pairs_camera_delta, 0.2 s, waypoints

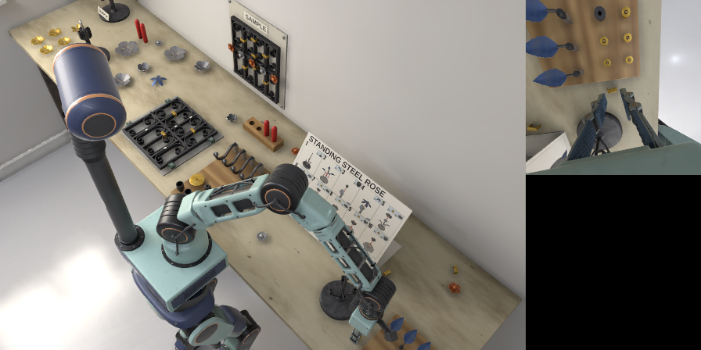R 278 456 1425, -1 60 80, -64 61 -47, 33. Base. Camera 1468, 0 -60 -80

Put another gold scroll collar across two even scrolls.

position x=+2 y=+3 z=+6 rotation rx=-0.1 ry=+0.4 rz=-0.5 | base forward=+0 left=+0 turn_left=+0.0
